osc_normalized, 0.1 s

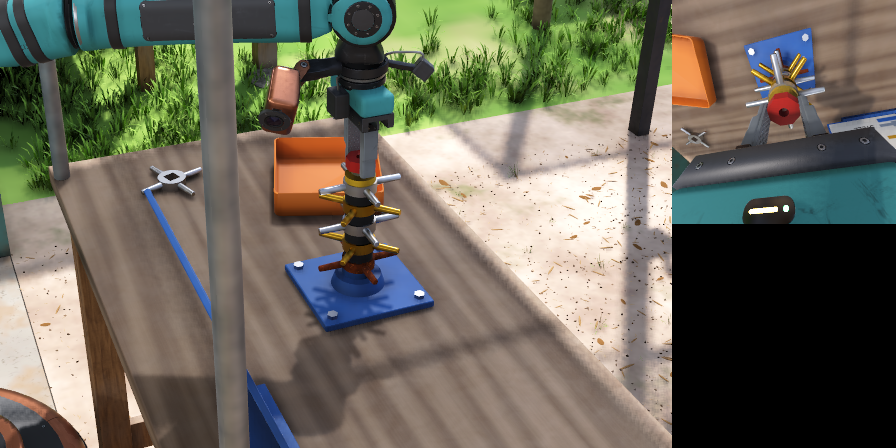R 682 -285 215, 0 0 -100, -1 -100 0, 39. Camera 103 -1528 951, 34 78 -52, 92 -40 1

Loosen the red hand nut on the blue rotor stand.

[0.000, 0.000, 0.000, 0.002, 0.001, 0.007, 0.53]
